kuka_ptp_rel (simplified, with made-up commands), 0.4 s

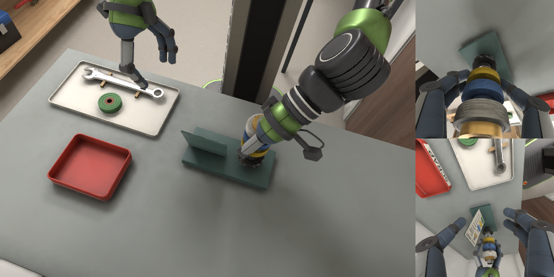R joints 17 -3 114 8 -69 -166, 512 -296 183, 12 26 -96, -91 42 0, 66, tips 0 -42 145, 12 41 147, -12 41 147. L joints -22 31 54 33 -56 150, 616 -82 104, -19 -18 -97, 69 -72 0, 49, tips 0 33 145, 12 -33 146, -12 -34 147. Torso joints 803. Base. Camera 922 -186 596, -53 1 -85, -7 100 5

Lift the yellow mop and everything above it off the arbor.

R: PTP_REL {A1 -0.01, A2 0.06, A3 -0.08, A4 -0.01, A5 0.00, A6 0.01}
L: PTP_REL {A1 0.00, A2 -0.49, A3 10.07, A4 -2.50, A5 -8.29, A6 5.45}
L: GRIP(34.2)
